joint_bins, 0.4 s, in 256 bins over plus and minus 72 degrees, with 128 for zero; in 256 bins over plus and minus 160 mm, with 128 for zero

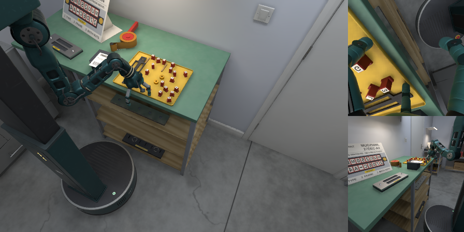R joints 37 -6 126 -14 -83 -161, 311 -211 921, 0 0 -100, -50 87 0, 126, tips 0 -71 152, 61 35 153, -62 36 152. Torso joints 756. Base. Camera -308 -682 1836, 53 20 -82, 43 -90 5

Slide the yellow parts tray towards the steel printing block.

128 130 131 128 123 127 193 128 133 128 123 125 127 133 125 128 128 128 128 128
